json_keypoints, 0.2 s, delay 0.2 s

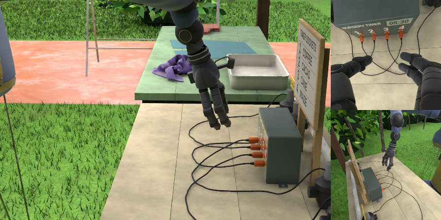R 838 115 164, 34 16 -93, 9 -99 -14, 66, tips 0 -45 172, 15 44 174, -15 44 173. Camera 1083 -1347 664, -26 91 -31, 96 27 -1
{"arm": {"points": [797.2, 95.5, 274.9, 834.1, 157.1, 169.6, 841.6, 72.2, 157.7], "thumb": [0.0, -44.7, 171.8], "index": [15.2, 43.9, 173.7], "middle": [-15.2, 43.9, 173.4]}}

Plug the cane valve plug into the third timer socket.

{"arm": {"points": [730.7, 76.6, 300.0, 785.7, 147.2, 209.1, 795.9, 63.1, 191.1], "thumb": [0.0, -44.8, 172.3], "index": [15.2, 43.8, 173.8], "middle": [-15.2, 43.8, 173.5]}}
